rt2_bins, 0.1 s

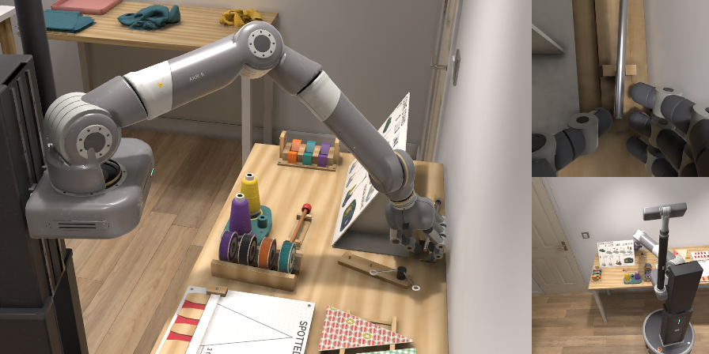R 801 187 38, 42 22 -88, 89 -30 35, 16, tips 0 -21 175, 30 18 179, 0 18 178, -30 18 178. Base. Camera 416 -1146 1010, 0 86 -51, 100 1 1

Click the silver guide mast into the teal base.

0 128 130 127 128 128 128 228 128 128 128 128 128 128 128 128 128 128 128 128 128 128 128
